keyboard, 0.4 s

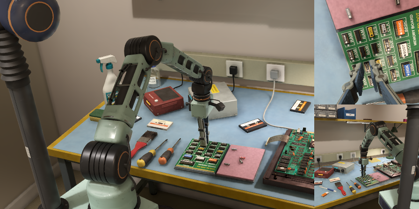R 90 944 1473, 0 100 -1, -41 -1 -91, 16. Base. Camera 1815, -5 46 89, 99 10 0

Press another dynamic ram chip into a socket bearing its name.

> d16 r12 s32 z3
